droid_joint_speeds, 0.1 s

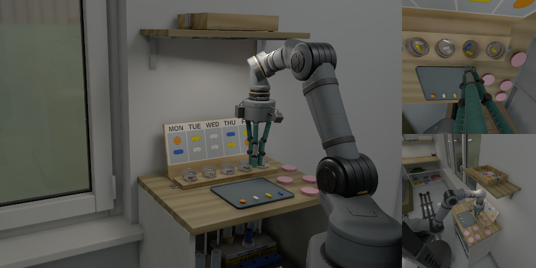R joints 80 -29 24 82 -25 88 -77, 330 -449 862, 0 1 -100, -1 -100 -1, 15. Torso joints 565. Base. Camera 183 742 1253, 26 -93 -25, -96 -27 2

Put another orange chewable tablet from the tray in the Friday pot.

[-0.10, 0.54, 0.67, -1.14, -0.25, 0.62, -0.69, 0.91, 0.000, 0.000, 0.000, 0.00]
